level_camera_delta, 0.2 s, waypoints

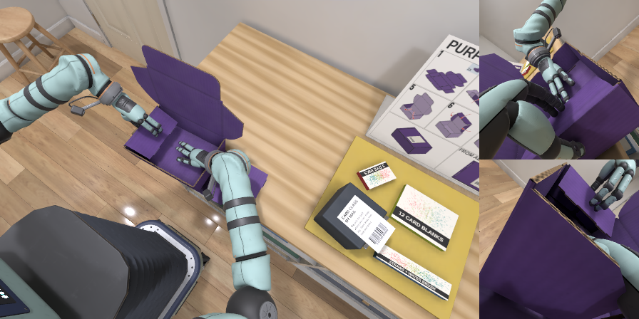R -116 660 246, -13 99 5, -74 -13 66, 24, tips 47 87 62, 23 120 82, 4 129 86. L -256 579 325, 16 98 -8, -89 18 42, 47, tips 13 -9 105, 17 -68 105, 3 -70 105. Base. Camera 1440, 1 93 38, 100 -1 0

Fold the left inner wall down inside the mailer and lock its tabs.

R501510497496498497485t500500500i500500500m504476518 L500506500503506509495t500495500i500503500m500502500 B500500500
